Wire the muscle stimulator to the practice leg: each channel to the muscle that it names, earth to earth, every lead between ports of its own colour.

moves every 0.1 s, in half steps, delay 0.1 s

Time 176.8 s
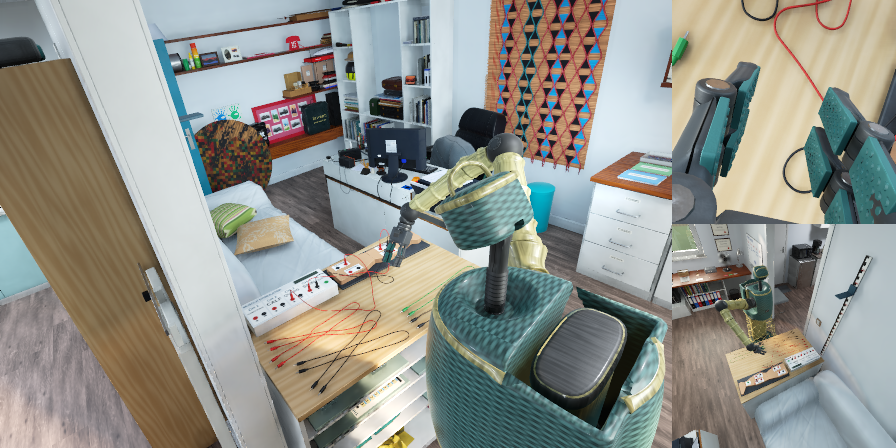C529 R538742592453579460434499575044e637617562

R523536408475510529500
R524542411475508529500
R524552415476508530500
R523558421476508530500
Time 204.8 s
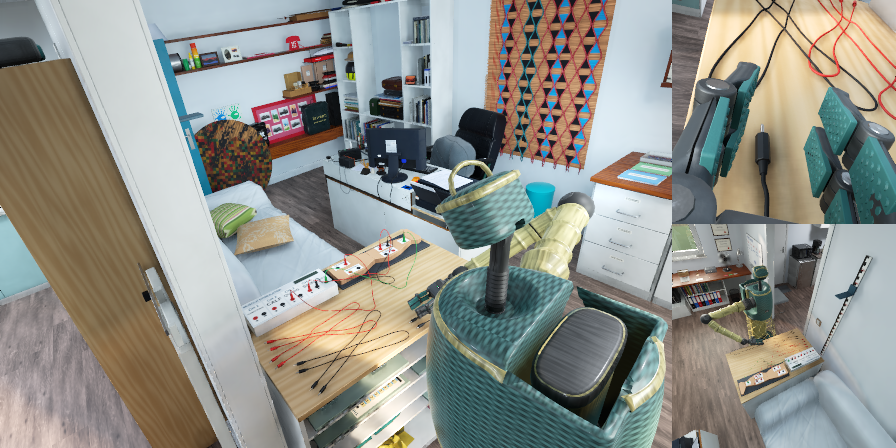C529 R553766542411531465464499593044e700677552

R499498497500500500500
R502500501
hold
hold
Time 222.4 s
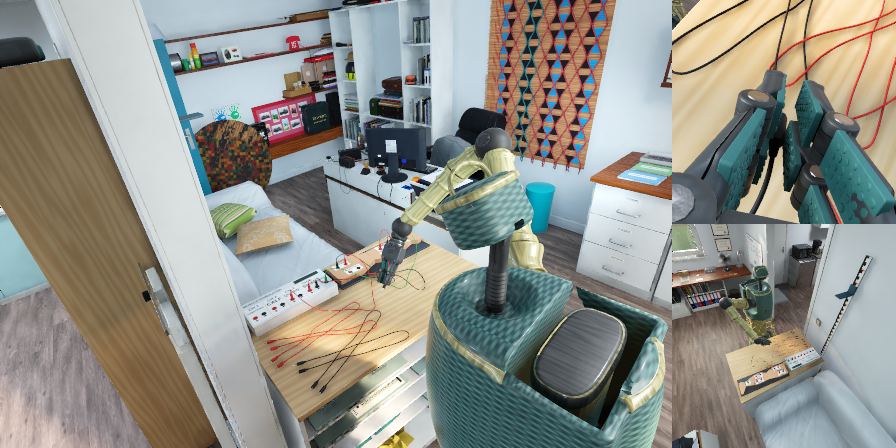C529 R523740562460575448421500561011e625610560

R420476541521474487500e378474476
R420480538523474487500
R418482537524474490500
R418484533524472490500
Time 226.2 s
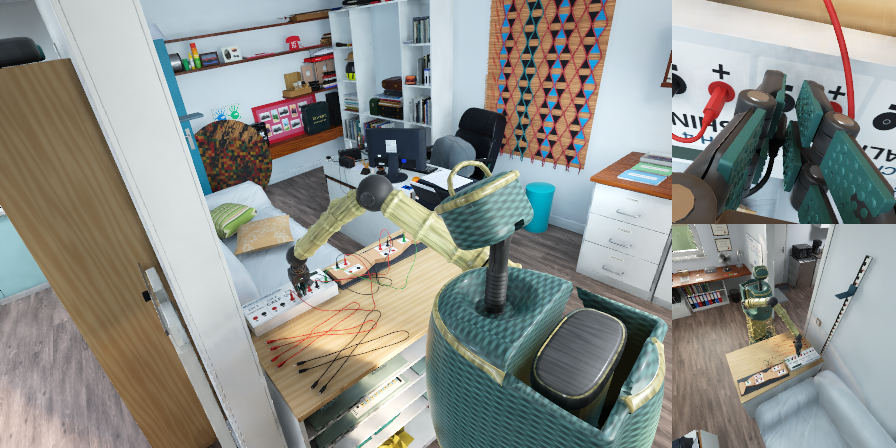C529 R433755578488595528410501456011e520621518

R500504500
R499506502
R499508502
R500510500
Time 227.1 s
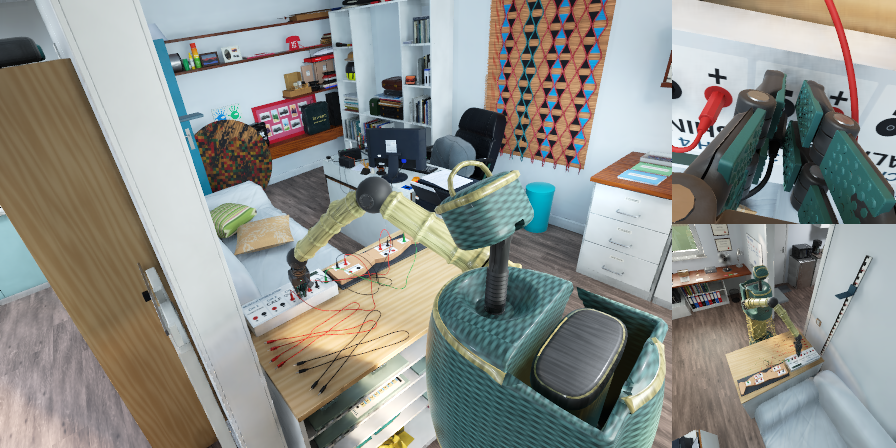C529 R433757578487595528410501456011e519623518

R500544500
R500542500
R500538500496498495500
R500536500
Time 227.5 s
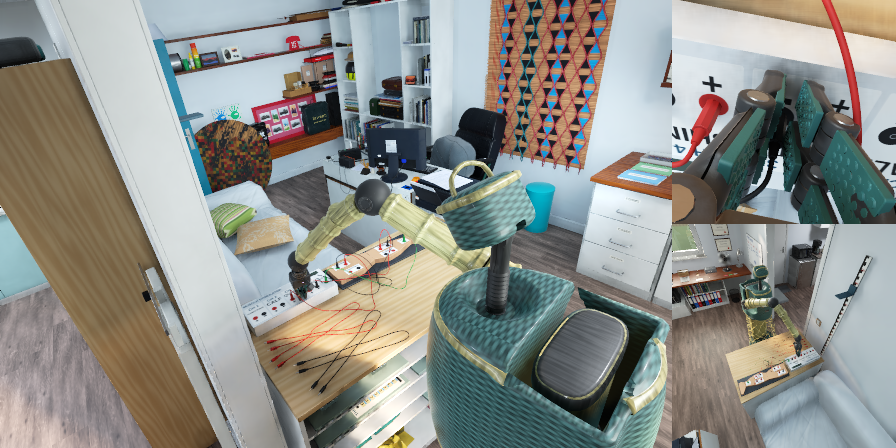C529 R433760578486594530410501456011e518625517

R500532500
R496504507503502499500
hold
R496504503502500501500
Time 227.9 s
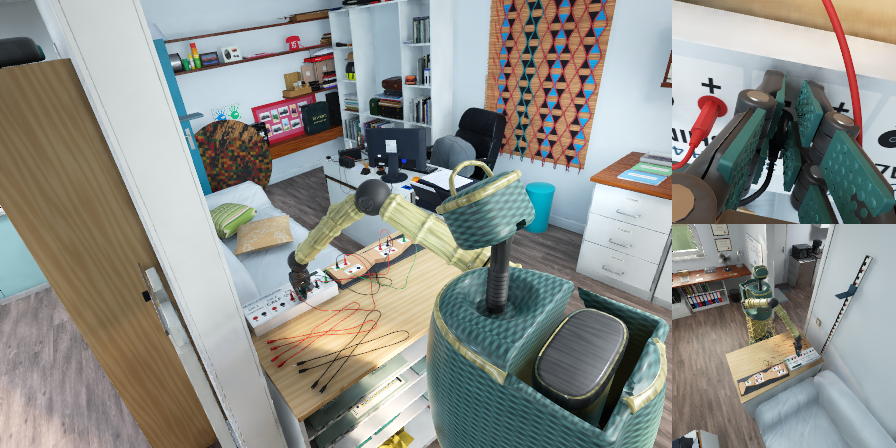C529 R433760578487595529410501456011e518625517

hold
hold
R497500505496500498500
R497494505495500497500
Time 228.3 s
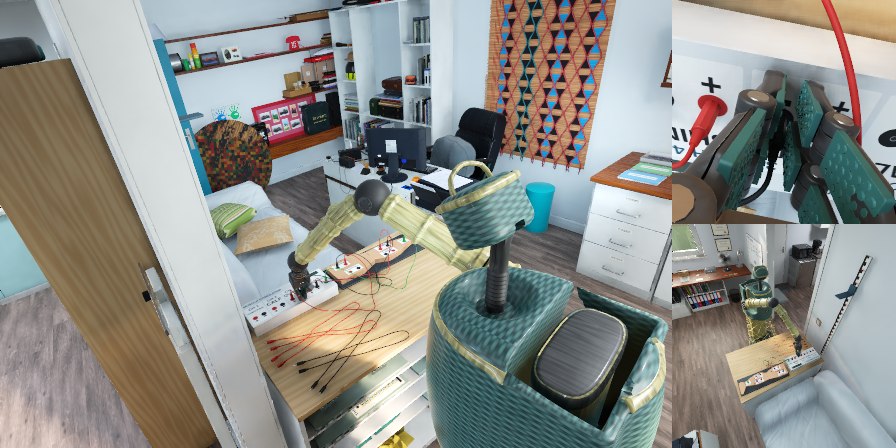C529 R433760578487595530410501456011e518625517

R499494506496500498500
hold
hold
R498494504502500501513
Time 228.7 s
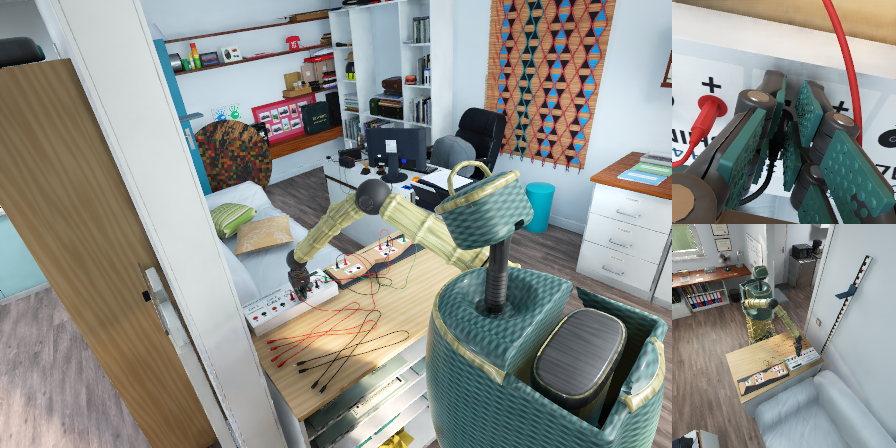C529 R433760578489596527410501456011e519625519

hold
R499498502
hold
hold
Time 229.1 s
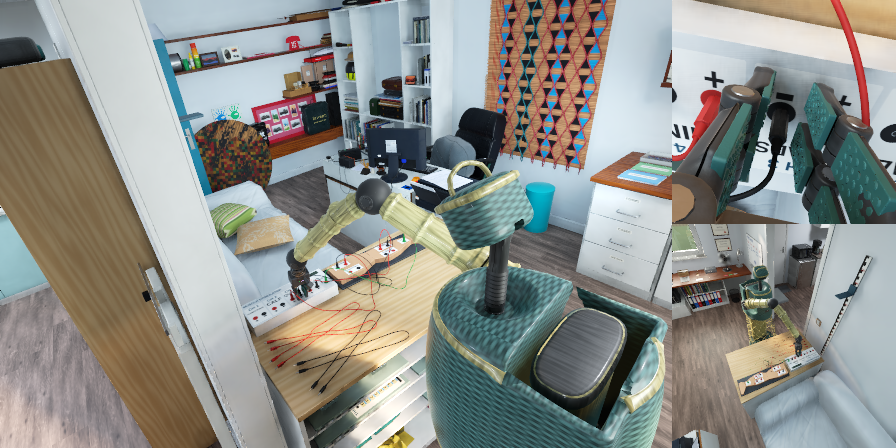C529 R433759579488596527410501456024e519625519

hold
R502488496
R502476492498502499500
R503458481490510497500
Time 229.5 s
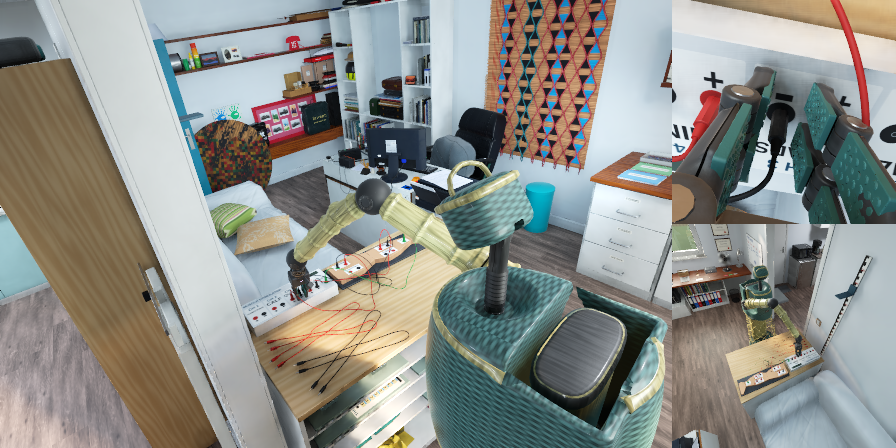C529 R433758579488595527410501456024e519624519

R504448472483520493520
R501446464479526493500
R500452454475528491500
R498458449474528493500
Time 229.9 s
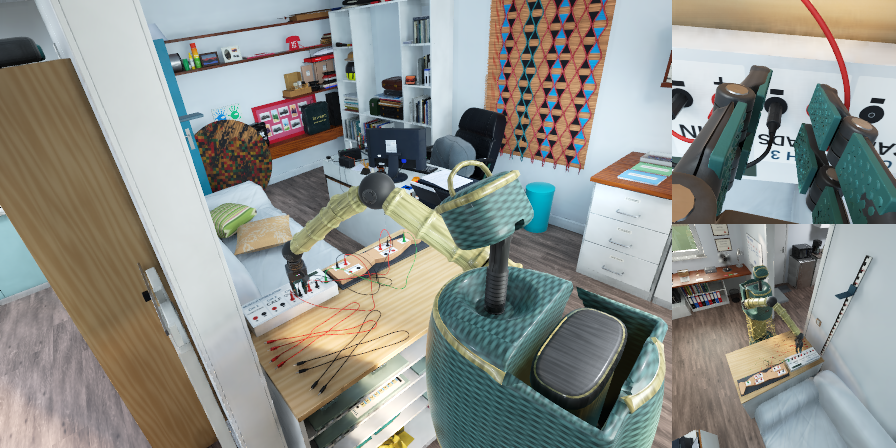C529 R433749573494598518405501468038e522620518

R500466445473528494500
R501472444472528496500
R501478441472528496500
R501484441473530499500e517496519
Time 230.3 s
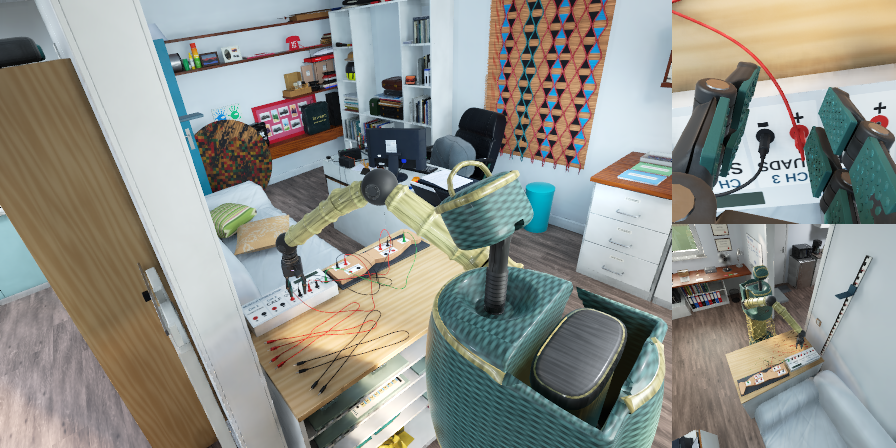C529 R433741562500600500401501488044e525617519

R500488438472530501500e520496522
R503492440472528501500e520496522
R501494441473528503500e521496523
R501498441473530503500e525496525
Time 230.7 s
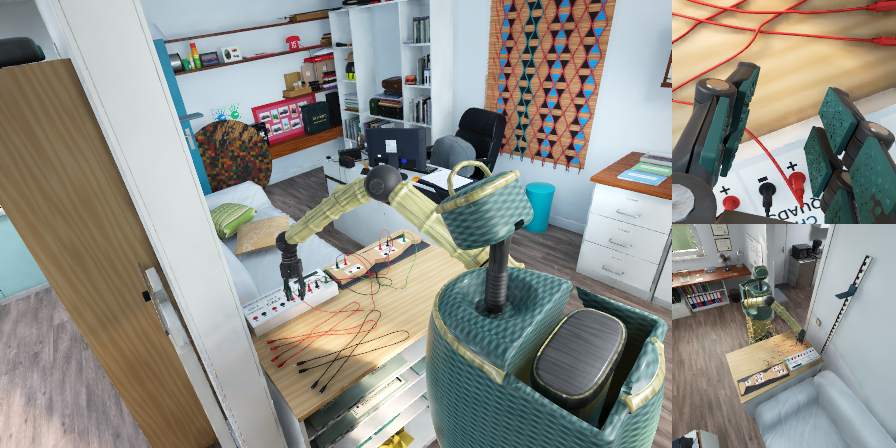C529 R434738549499598481400500509044e528616523

R501500441474530506500
R502502442473528508500
R504504443475528509500
R504508443475530509500
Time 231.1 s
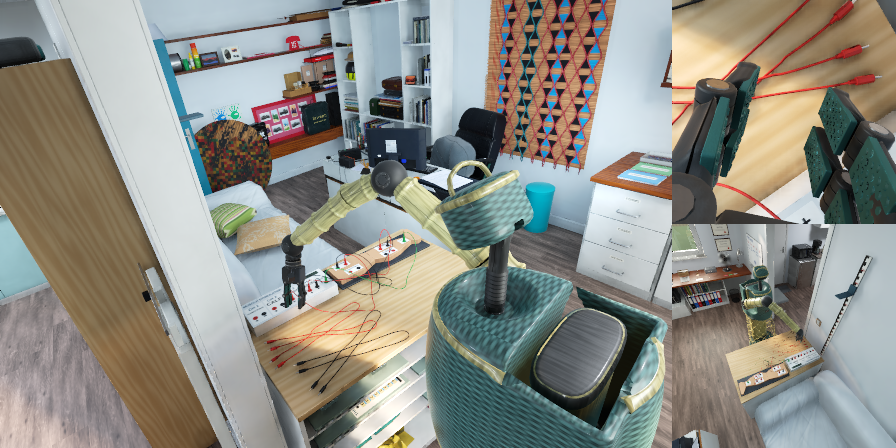C529 R434738537489593464405500530044e534615528

R505510441475530512500
R506512444476530514500
R506514444476530514500
R505518446478528515500
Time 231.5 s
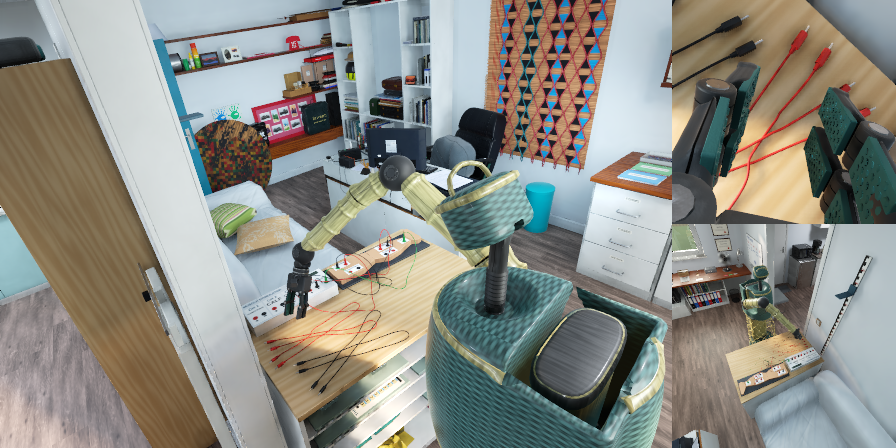C529 R435740525472584453414500551044e542615536

R505520446478528515500
R508522445479528518500
R509524446480530519500
R508528448480530519500
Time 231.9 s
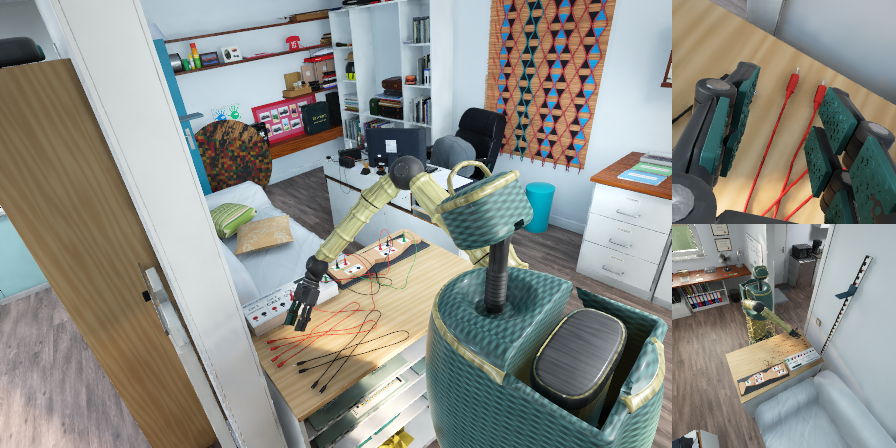C529 R436745513453572449426500568044e552622549

R507528449482528520500
R508528456486526517500
R509526464489522517500
R507526467490520515500
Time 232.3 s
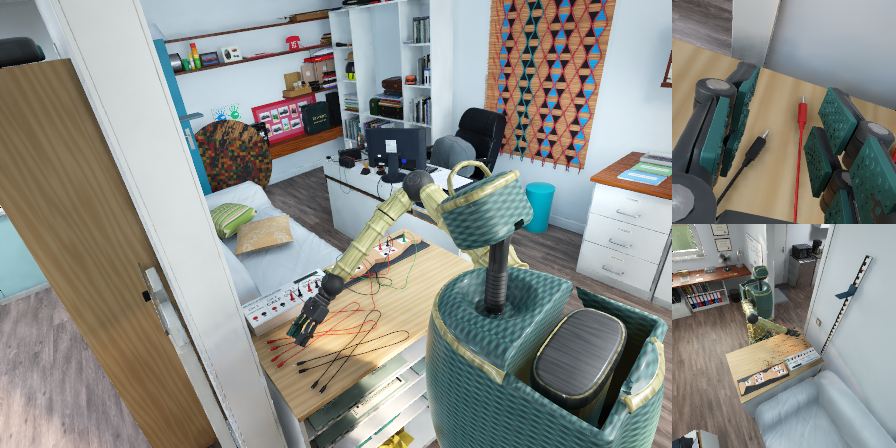C529 R437751502434558453442500581044e564645568

R507528472491518516500
R506530473491518516500e548666538
R506532476490520518500e542662523
R505532478492520518500e543664510
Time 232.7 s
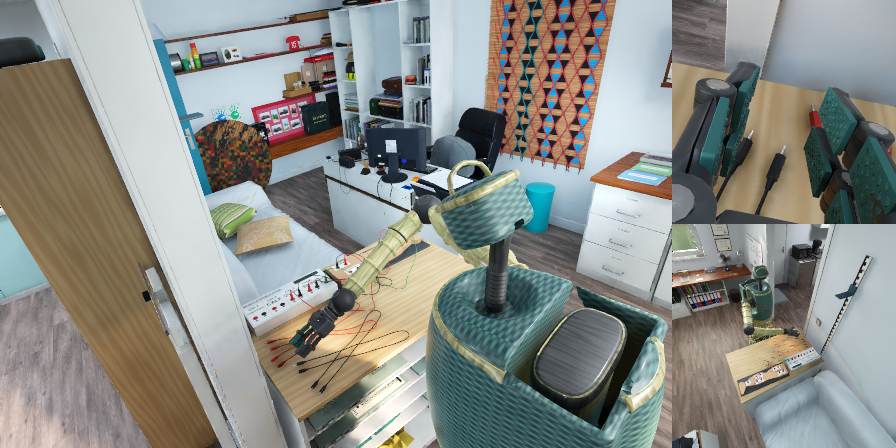C529 R439757495422548460454500589044e574678579

R505538482492522518500e541664500
R504528489494522519500e534636492
R504528493496516516500
R503518495496510511500
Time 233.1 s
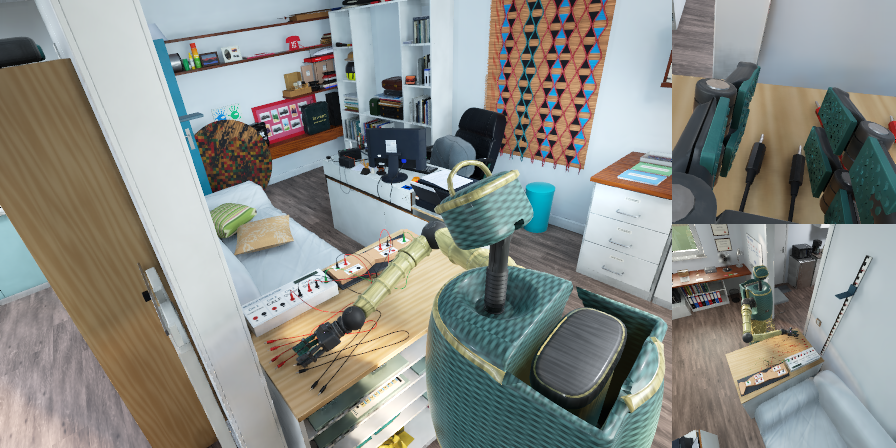C529 R440763492411536471468500595044e582708579

hold
R501502498499502502500
hold
hold
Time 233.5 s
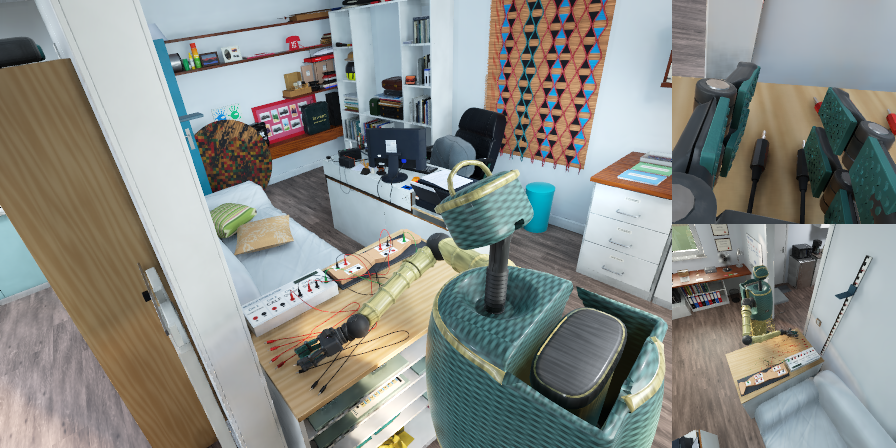C529 R440766491408531474473500596044e585718578

R500518496499498502474
R502534492501496503500
R502538492
R501530498
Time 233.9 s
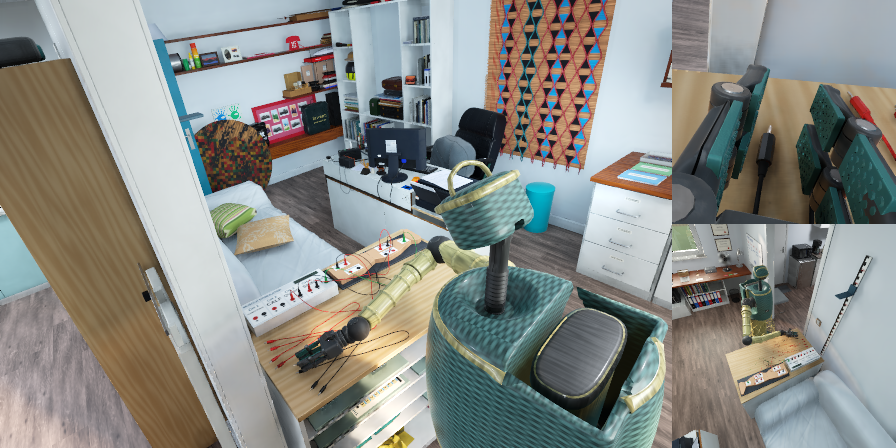C529 R440769490409530473472500596021e586723577

R500526500
R500518500
hold
hold
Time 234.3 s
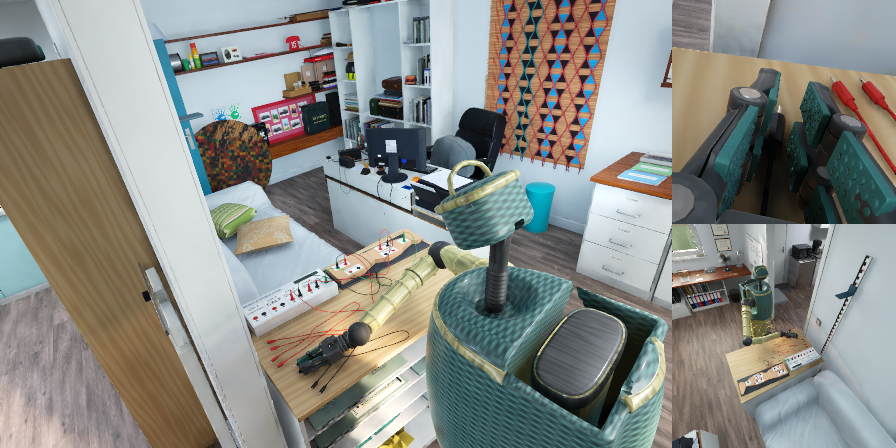C529 R440774490408530473471499596018e587728575

R500504500498500499482
hold
hold
hold
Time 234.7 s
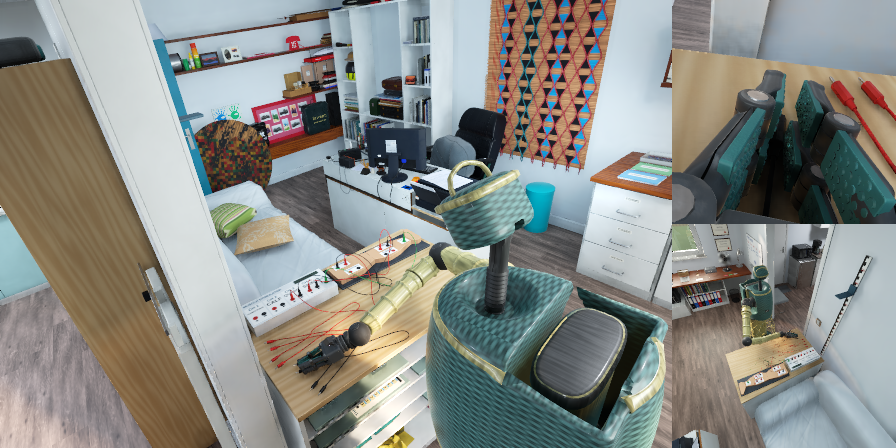C529 R440774490408529473471500596011e587729575

hold
hold
R504486502501498494500
R508466511503498490500
R518452530505498487500e501396528
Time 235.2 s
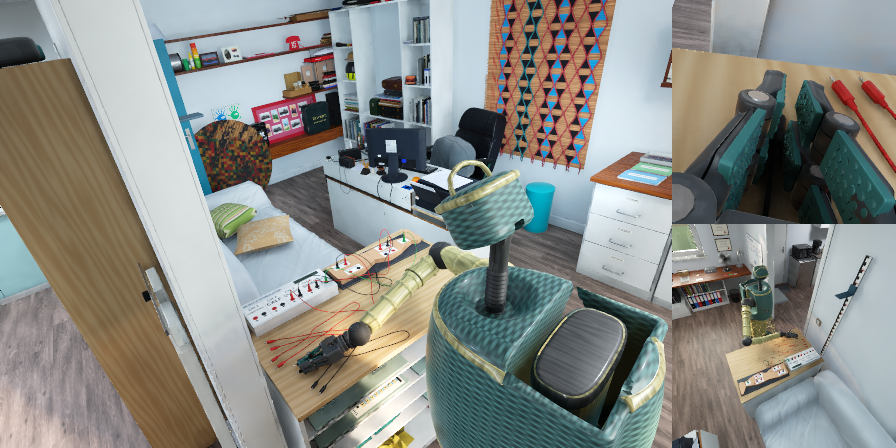C529 R441774490409530472471500596011e586726576

R528450545504498484500e511376529
R533452552505498482500
R534460558505498482500
R535466560505498482500
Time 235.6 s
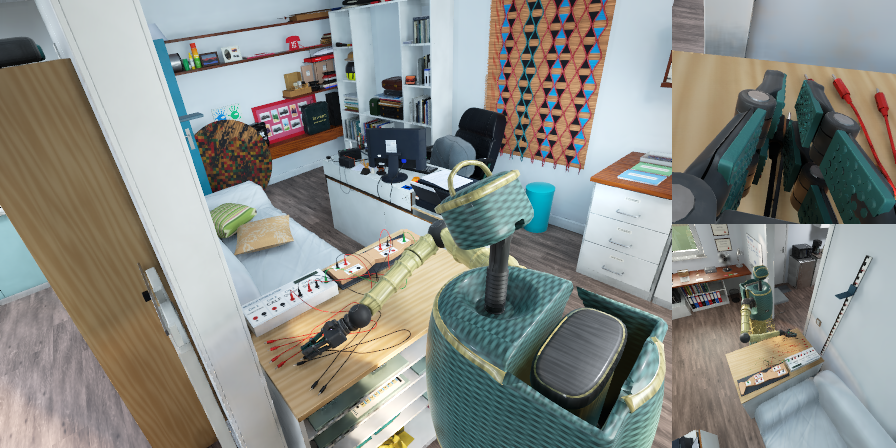C529 R446764499413540473470500595011e588701582

R536470563506498481500
R538472567506498481500
R540474568506498481500
R540476568506498481500
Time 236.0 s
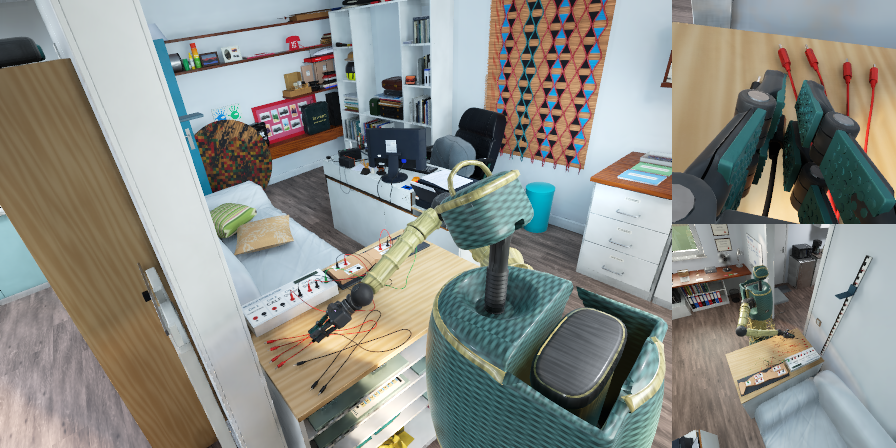C529 R454757513419552473469500595011e593673583

R541478571507498479500
R542480573507498479500
R545480580508498477500
R548482583508498477500
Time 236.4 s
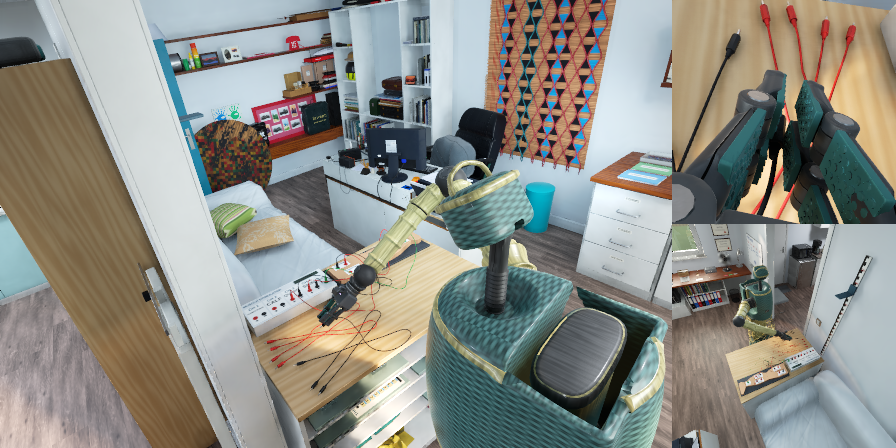C529 R463752528427563475467500595011e595643576

R551482590509498475500
R554482593510498474500
R554482596510498474500e452392414
R554484596510498474500
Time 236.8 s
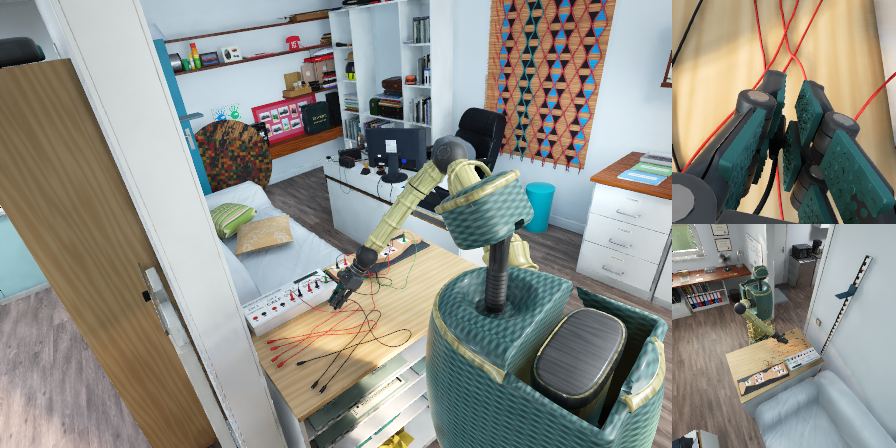C529 R474748547439576477466500594011e589614560

R556488597510498474500
R556488597510498474500
R555490594510498474500
R557490595512498475500
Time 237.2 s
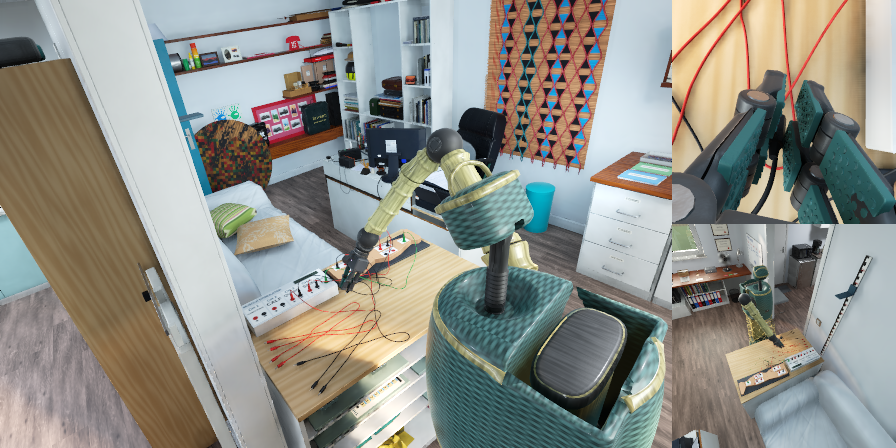C529 R487745568454587482464501593011e580600546

R556492597511498476500
R556494597509498475500
R558498598510498474500
R556498597512496475500
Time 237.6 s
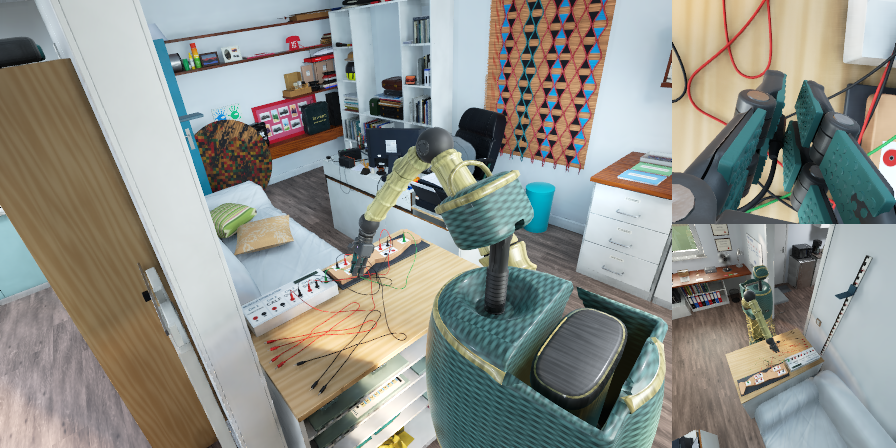C529 R499743588470594487463501593011e570597539

R557498595512496475500e458520497
R559500596512498475500e460528503
R558502598511498476500e456534505
R555504599509498475500e456540510
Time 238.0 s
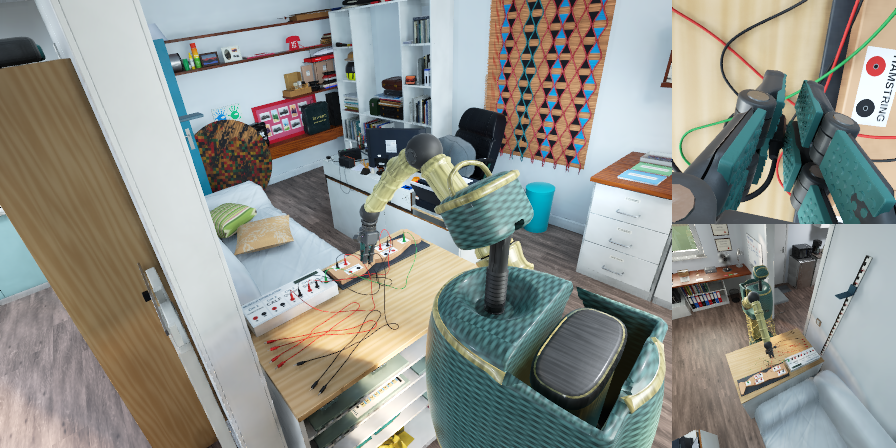C529 R511742609487599494461501592011e562601538

R555504599512498475500e459544516
R556508597512498475500
R556510597512498475500
R553514598512498475500
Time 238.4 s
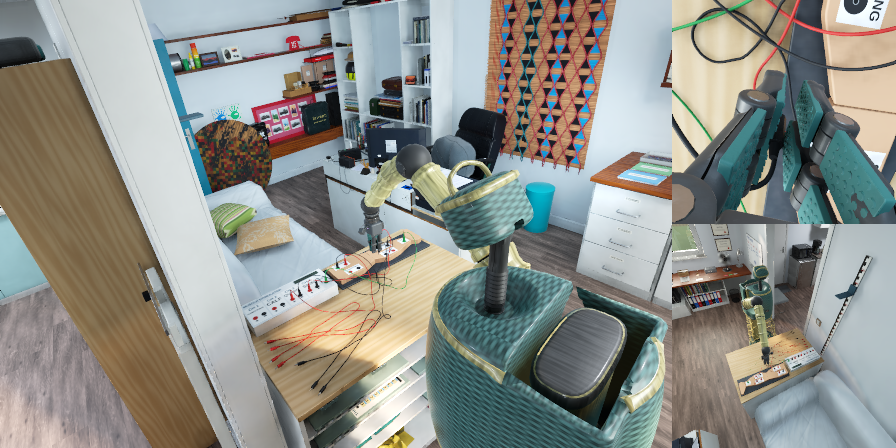C529 R524743630505600500460502592011e554610542

R547522590511496476500
R537530578513496477500
R522530551511498481500
R504526523507498488500
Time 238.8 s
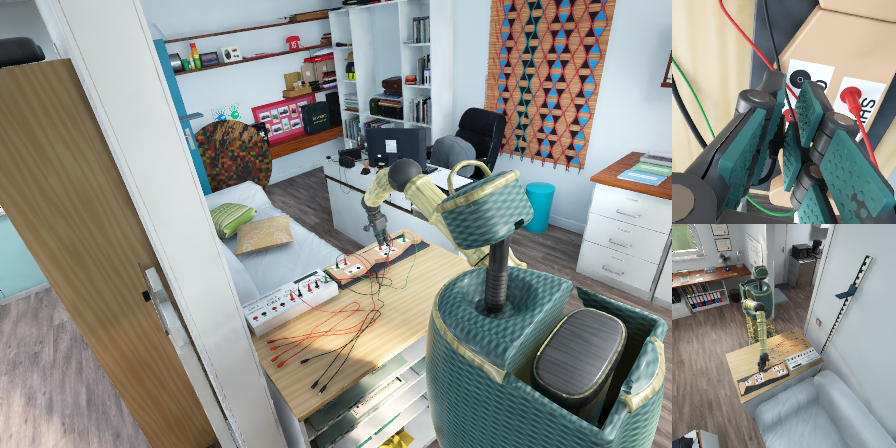C529 R534747650521597508459502591011e547624548

R495516504504498493500
hold
R500500500
hold
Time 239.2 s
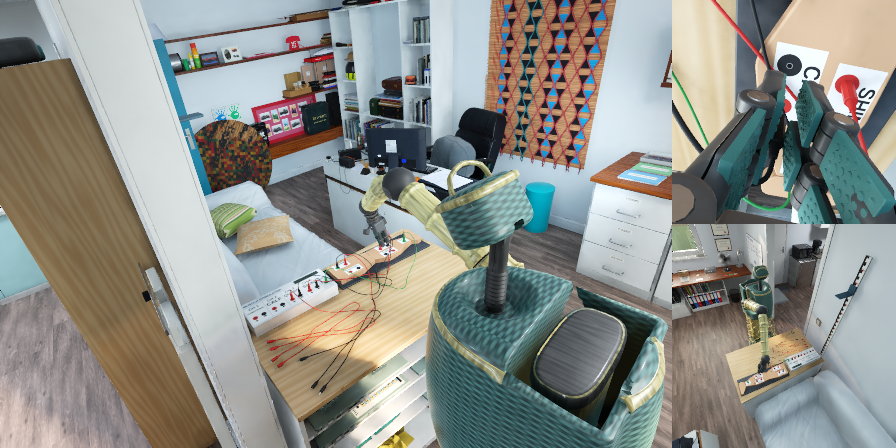C529 R534751653527596511458502591011e543630548

hold
hold
hold
hold
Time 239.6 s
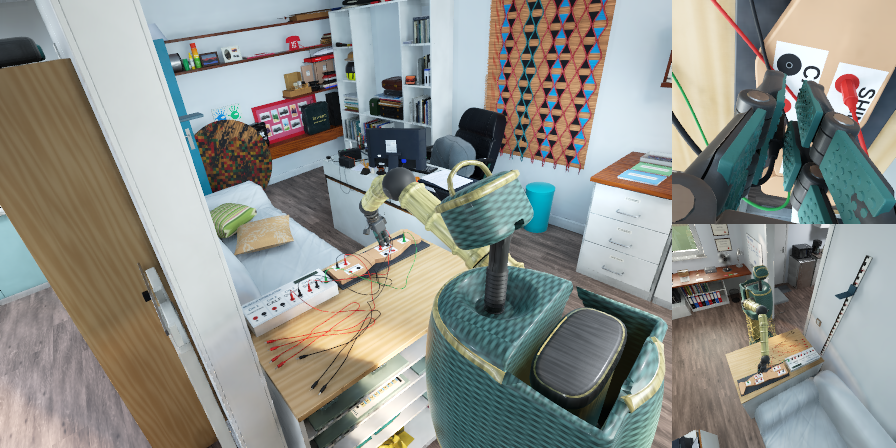C529 R534751653527596511458502591011e543630548

hold
hold
hold
hold
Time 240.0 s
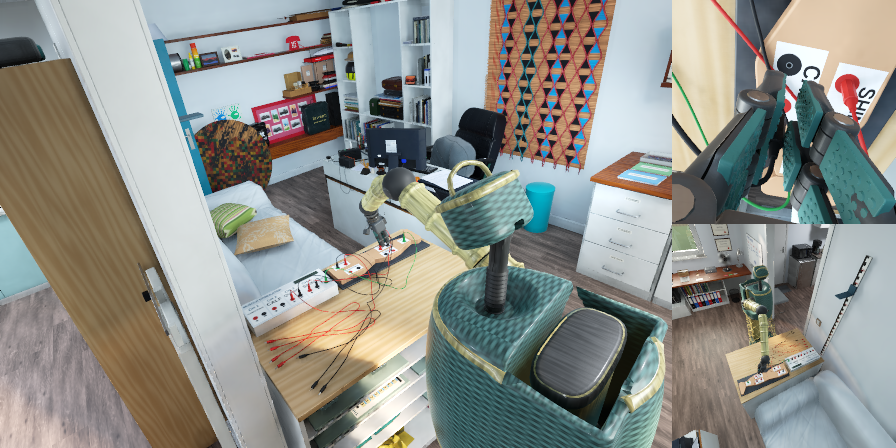C529 R534751653527596511458502591011e543630548

hold
hold
hold
hold
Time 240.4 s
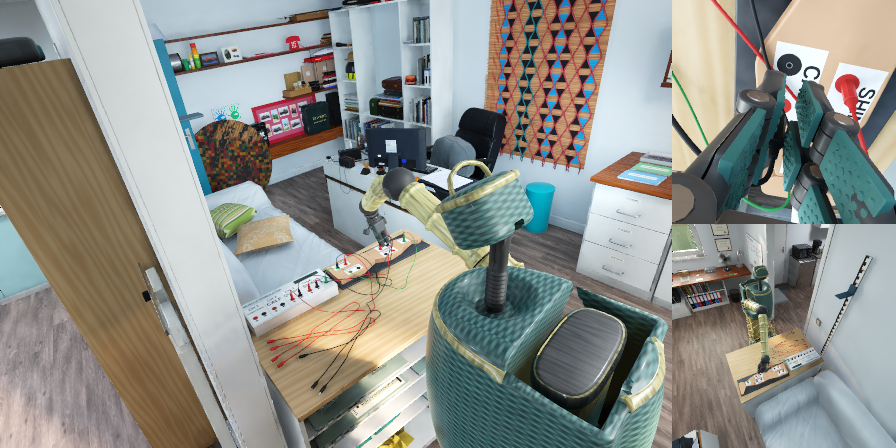C529 R534751653527596511458502591011e543630548

hold
hold
R486510492
R473522487
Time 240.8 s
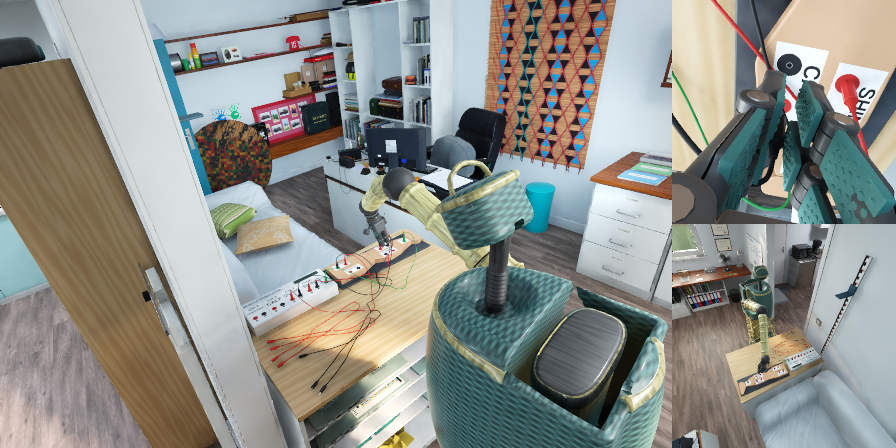C529 R534751653527596511458502591011e543630548

R476532489500500500500
R489536494
R498528499
R500516500
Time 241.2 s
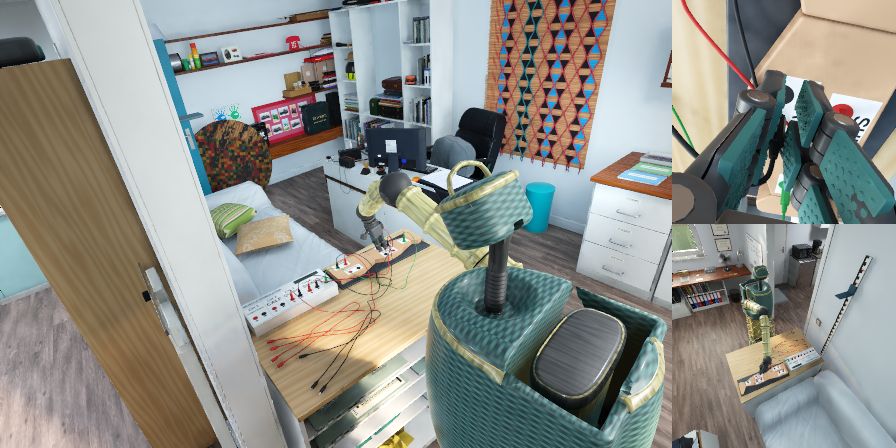C529 R530757651527596511458502591011e540634548

hold
hold
hold
hold
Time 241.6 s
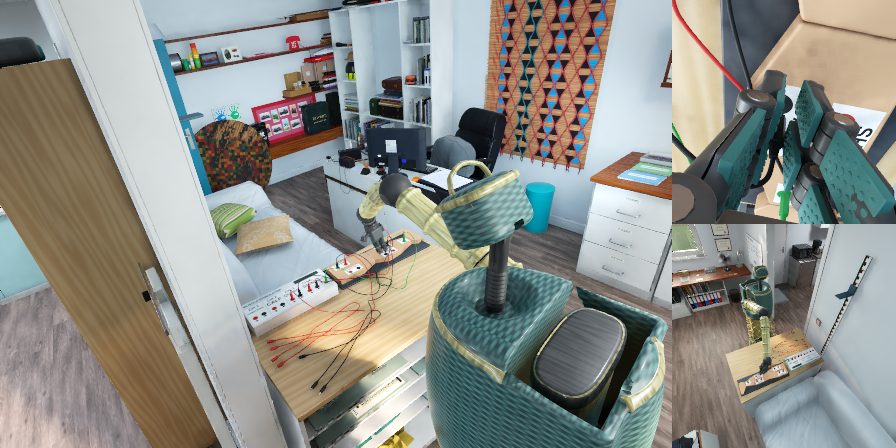C529 R530760651527596511458502591011e540636549

R500500500
hold
hold
R501502498
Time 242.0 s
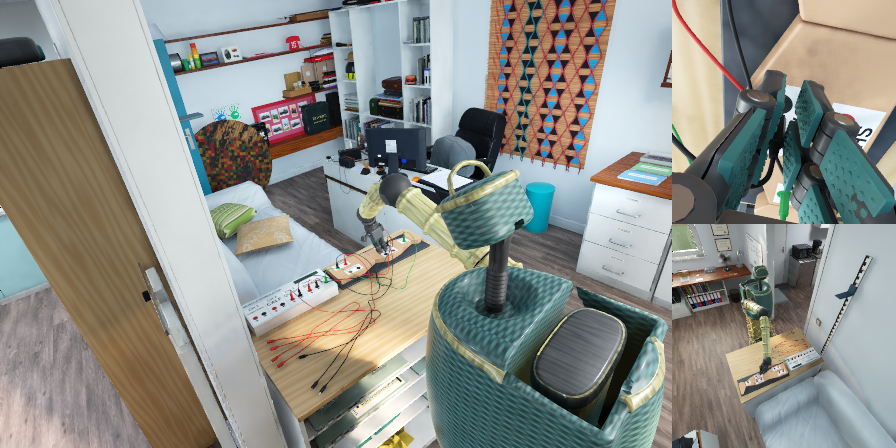C529 R530760651527596511458502591011e540636549

R501504498501500498500
R500506500
R502508501
R503508499499500502500
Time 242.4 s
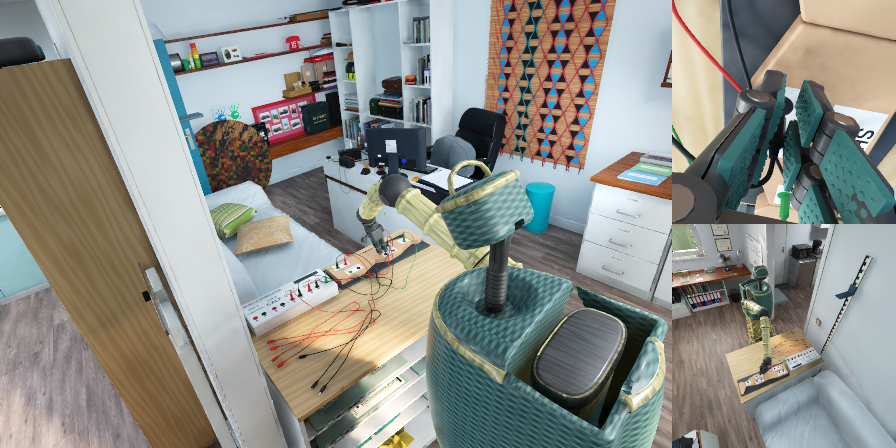C529 R530761651527596511458502591011e539636549

R500510500
R500508500499500502500
hold
hold
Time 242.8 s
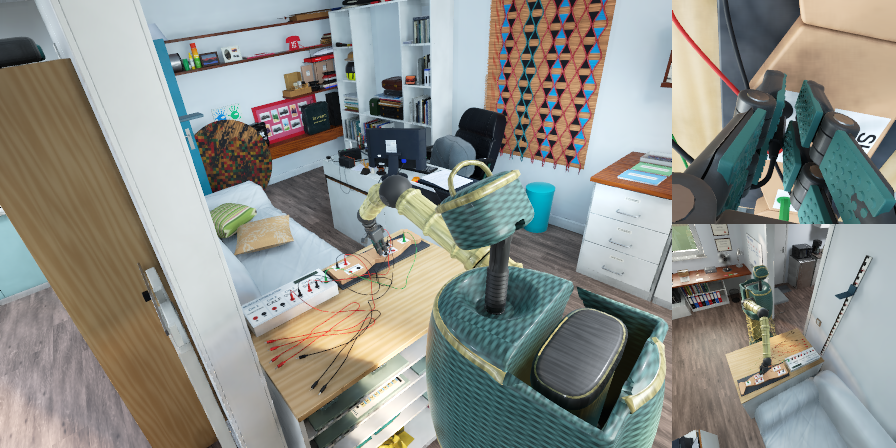C529 R530762651527596510458502591011e540637550

R501522498500500504500
R501540498
R500540500498500504500
R500540500
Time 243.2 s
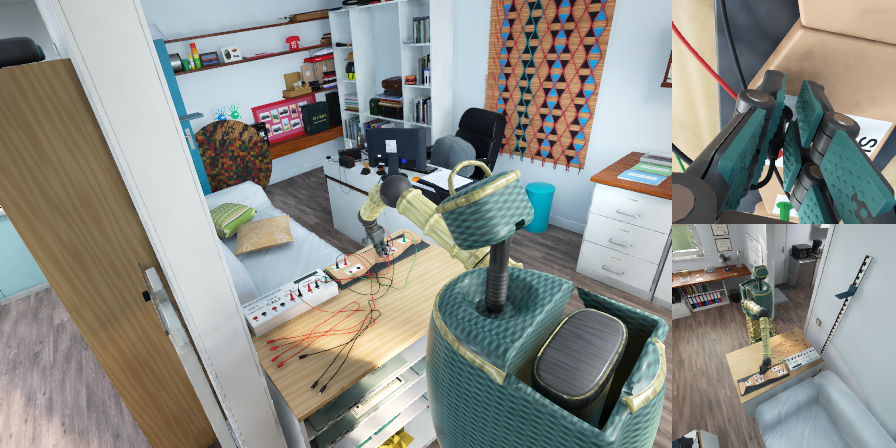C529 R530763651526596511458501591011e540638550

hold
R500530500
R502514501
R502500501
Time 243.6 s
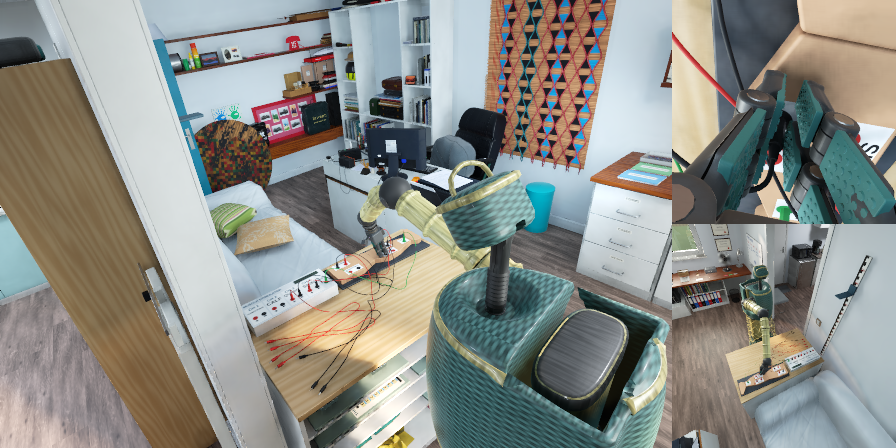C529 R530765651526596511458501591011e539639550

R502496501
R500494500
R500494500
hold
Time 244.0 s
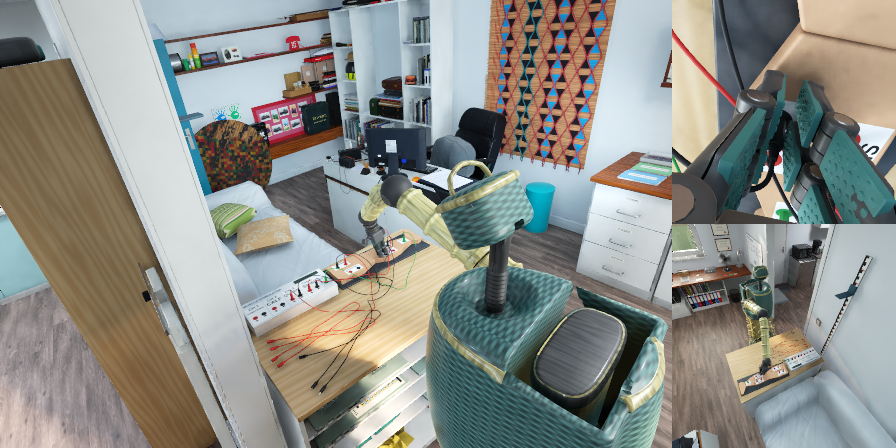C529 R530764651524597510458502591011e541638551

hold
R500494500500500500513
hold
hold
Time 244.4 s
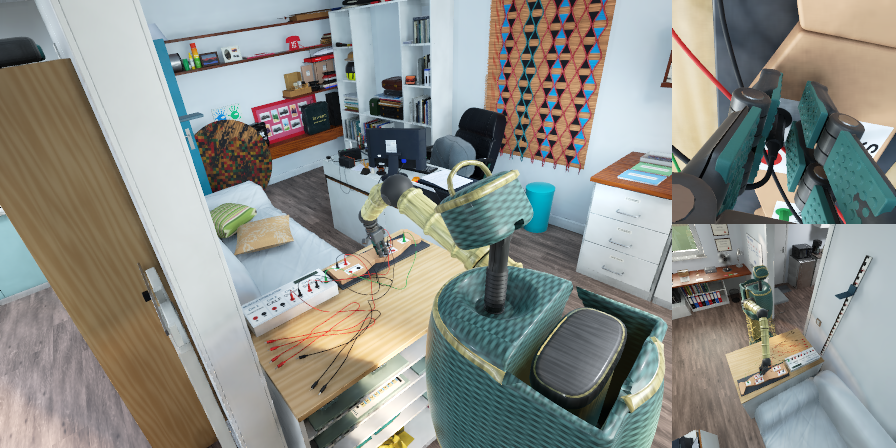C529 R530764651524597509458502591024e541637551

hold
hold
hold
hold
R494480494
